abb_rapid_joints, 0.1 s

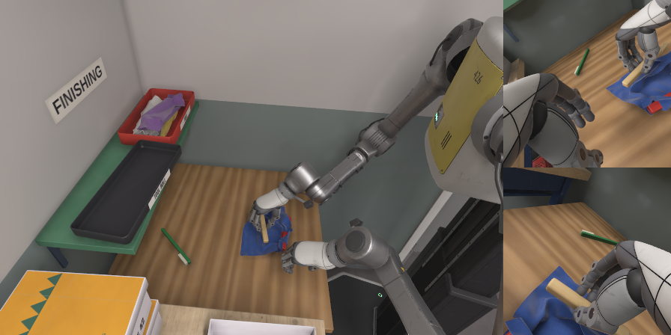R joints 15 15 -61 92 -4 -50 43, 494 46 73, 3 10 -99, 86 51 8, 13, tips 16 35 135, 25 65 135, 7 64 135, -11 62 132. L joints -9 43 -60 126 -26 -67 83, 341 182 137, 5 -12 -99, -99 -12 -3, 40, tips 14 -23 134, 25 -79 135, 7 -79 135, -11 -79 131. Torso joints 938. Base. Camera 363 647 885, 22 -71 -66, -94 -33 4
T_ROB_R: MoveAbsJ [14.7,14.7,-60.5,91.7,-3.5,-49.6,42.5], vmax, fine, tool0;
T_ROB_R: g_MoveTo 13.4;
T_ROB_R: Set_thumb [16.0,35.1,134.7];
T_ROB_R: Set_index [25.3,65.1,135.2];
T_ROB_R: Set_middle [6.5,64.2,134.8];
T_ROB_R: Set_ring [-11.3,62.5,131.8];
T_ROB_L: MoveAbsJ [-9.3,43.2,-60.2,126.5,-25.8,-67.5,83.3], vmax, fine, tool0;
T_ROB_L: g_MoveTo 39.8;
T_ROB_L: Set_thumb [14.0,-22.7,134.1];
T_ROB_L: Set_index [24.9,-78.6,135.1];
T_ROB_L: Set_middle [6.7,-78.8,135.3];
T_ROB_L: Set_ring [-11.1,-79.4,131.3];
Set_torso [938.4];
Set_base [0.0,0.0,0.0];

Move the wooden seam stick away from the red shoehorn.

T_ROB_R: MoveAbsJ [16.5,13.6,-58.7,89.3,-3.1,-49.2,43.0], vmax, fine, tool0;
T_ROB_R: g_MoveTo 0.0;
T_ROB_R: Set_thumb [17.9,51.2,129.2];
T_ROB_R: Set_index [24.1,56.7,132.3];
T_ROB_R: Set_middle [6.3,60.8,133.0];
T_ROB_R: Set_ring [-11.3,59.5,130.8];
T_ROB_L: MoveAbsJ [-9.4,43.2,-60.2,126.5,-25.9,-67.4,83.3], vmax, fine, tool0;
T_ROB_L: Set_thumb [13.8,-22.6,134.1];
T_ROB_L: Set_middle [6.7,-78.3,135.3];
